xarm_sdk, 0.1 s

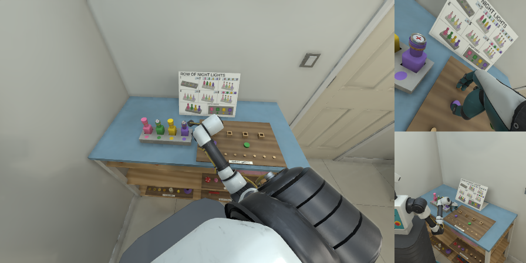R 438 -358 86, 0 0 -100, 76 -65 0, 42, tips 15 19 124, 23 75 126, 6 76 125, -10 40 66, -21 39 60. Base. Head -32 49. Camera 58 -45 680, 56 -34 -76, -52 -85 0
arm.set_servo_cartesian([437.7, -357.5, 86.0, -179.8, 0.1, 49.7])
arm.set_gripper_position(368)
arm.move_thumb(15.1, 18.6, 124.1)
arm.move_index(23.4, 74.8, 125.5)
arm.move_middle(6.0, 75.6, 124.9)
arm.move_ring(-10.0, 40.4, 66.0)
arm.move_little(-21.1, 39.2, 59.8)
base.move(0.0, 0.0, 0.0)
head.move(-31.5, 48.9)

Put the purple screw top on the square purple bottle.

arm.set_servo_cartesian([413.1, -381.5, 55.5, -179.7, 0.0, 53.7])
arm.set_gripper_position(365)
arm.move_thumb(14.7, 18.0, 124.2)
arm.move_index(23.4, 74.7, 125.5)
arm.move_middle(6.0, 75.6, 124.8)
arm.move_ring(-10.0, 39.9, 65.5)
arm.move_little(-21.5, 39.2, 59.8)
